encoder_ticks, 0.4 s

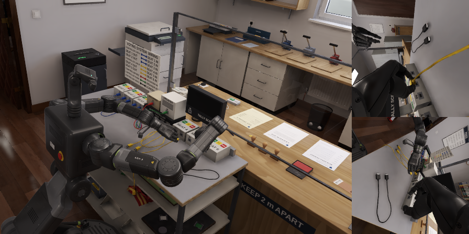R joints 103 68 -77 76 122 -87 -83, 506 -398 1073, 34 0 -94, 0 100 0, 20, tips 15 22 124, 15 72 125, 6 43 74, -10 40 66, -22 39 60. L joints 82 10 -82 94 38 -49 -13, 547 -151 956, 75 -5 -66, 3 100 -4, 2, tips 14 -35 124, 17 -60 125, 7 -45 62, -10 -43 56, -22 -41 50. Torso joints 250. Base. Camera -496 -1205 1941, 61 62 -49, 75 -66 9
3225,2825,1171,2918,3436,1063,1106,20,15,22,124,15,72,125,6,43,74,-10,40,66,-22,39,60,2983,2165,1119,3119,2479,1489,1905,2,14,-35,124,17,-60,125,7,-45,62,-10,-43,56,-22,-41,50,250,0,0,2048

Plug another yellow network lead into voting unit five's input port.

3225,2825,1171,2918,3436,1063,1106,20,15,22,124,15,71,125,6,43,74,-10,40,66,-21,39,59,2982,2168,1119,3122,2478,1489,1906,0,18,-54,117,20,-39,116,7,-45,62,-10,-43,56,-21,-42,51,250,0,0,2048
